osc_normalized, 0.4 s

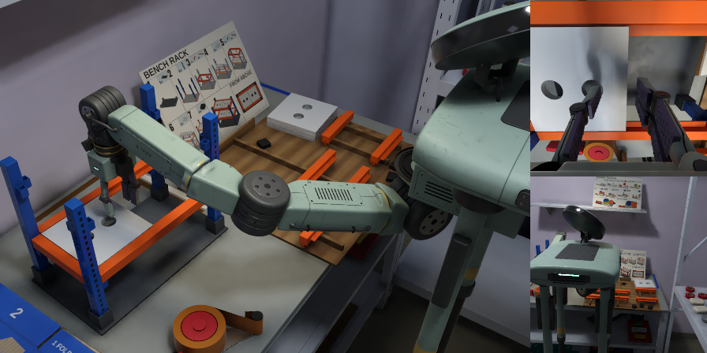R 788 313 181, 0 0 -100, -7 -100 0, 49. Base. Camera -3 942 1043, 42 -65 -63, -83 -56 2

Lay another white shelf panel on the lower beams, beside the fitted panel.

[0.002, -0.437, 0.256, -0.055, -0.100, -0.170, -0.33, 0.000, 0.000, 0.000]
